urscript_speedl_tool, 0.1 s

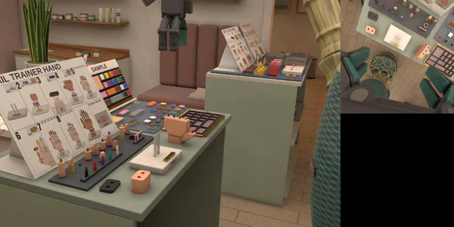R 11 137 1025, -1 100 -1, 21 1 98, 112. Camera 481, 1 30 95, 100 -2 0

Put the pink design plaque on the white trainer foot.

speedl(in_tool([-0.028, 0.079, 0.004, 0.00, 0.00, 0.00]), a=5)
rq_move(0)
